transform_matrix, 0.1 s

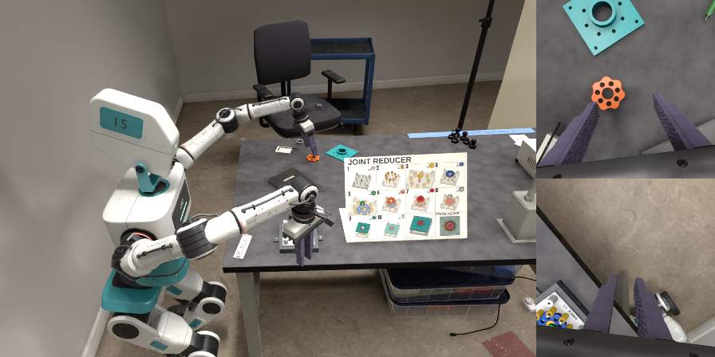R 555 -195 121, 0 0 -100, -69 -73 0, 25. L 621 514 78, 25 8 -96, 35 -94 1, 79. Base. Camera 522 -1004 990, -6 82 -57, 100 3 -6
right matrix: 0.726 -0.688 0.000 0.555 -0.688 -0.726 0.002 -0.195 -0.002 -0.001 -1.000 0.121; gripper: 0.025
left matrix: 0.902 0.350 0.253 0.621 0.340 -0.937 0.084 0.514 0.266 0.010 -0.964 0.078; gripper: 0.079
base: 0.000 0.000 0.000

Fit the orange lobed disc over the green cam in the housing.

right matrix: 0.727 -0.687 -0.002 0.555 -0.687 -0.727 0.001 -0.195 -0.002 0.000 -1.000 0.121
left matrix: 0.905 0.325 0.276 0.626 0.312 -0.946 0.092 0.545 0.291 0.003 -0.957 0.065
